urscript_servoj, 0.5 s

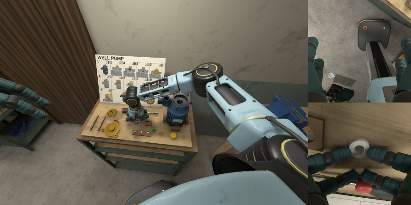R joints 86 24 -111 87 82 -66 -10, 504 -94 818, 10 -3 -99, 24 97 0, 17, tips 19 -17 109, 19 16 109, -19 9 109, -19 -9 109. L joints 152 49 -116 110 -46 100 -35, 362 197 1205, 0 0 -100, 0 -100 0, 112, tips 19 66 131, 19 -66 131, -19 -66 131, -19 66 131. Torso joints 696. Base. Head -24 49. Camera 125 -31 1393, 60 -27 -75, -41 -91 0
servoj([1.5096, 0.4260, -1.9431, 1.5132, 1.4241, -1.1520, -0.1756]) # right
rq_move(216) # right
set_thumb([0.019, -0.017, 0.109]) # right
set_index([0.019, 0.016, 0.109]) # right
set_middle([-0.019, 0.009, 0.109]) # right
set_ring([-0.019, -0.009, 0.109]) # right
servoj([2.6601, 0.8606, -2.0302, 1.9176, -0.8101, 1.7475, -0.6068]) # left
rq_move(0) # left
set_thumb([0.019, 0.066, 0.131]) # left
set_index([0.019, -0.066, 0.131]) # left
set_middle([-0.019, -0.066, 0.131]) # left
set_ring([-0.019, 0.066, 0.131]) # left
set_torso([0.696])
set_base([0.000, 0.000, 0.0000])
set_head([-0.4212, 0.8498])

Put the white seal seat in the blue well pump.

servoj([1.5050, 0.4240, -1.9441, 1.5064, 1.4222, -1.1486, -0.1788]) # right
rq_move(255) # right
set_thumb([0.019, -0.012, 0.106]) # right
set_index([0.019, 0.009, 0.105]) # right
set_middle([-0.019, 0.001, 0.105]) # right
set_ring([-0.019, -0.001, 0.105]) # right
servoj([2.6592, 0.8591, -2.0303, 1.9158, -0.8102, 1.7474, -0.6075]) # left
